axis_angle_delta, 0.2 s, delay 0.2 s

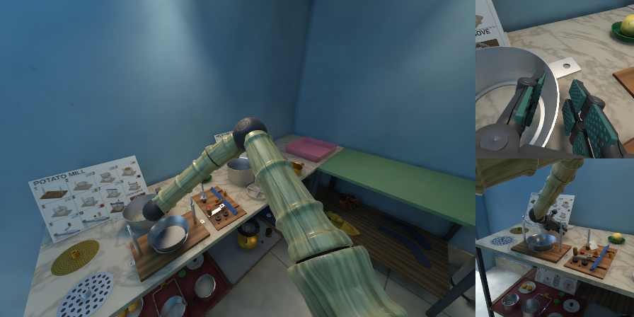R 897 -48 78, 81 -18 -56, -37 -89 -25, 36. Camera 129 -47 674, 77 -46 -45, -51 -86 0

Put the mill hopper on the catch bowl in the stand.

position: 0.1 0.0 -0.4; rotation: 0.66 -0.29 0.69 0.1
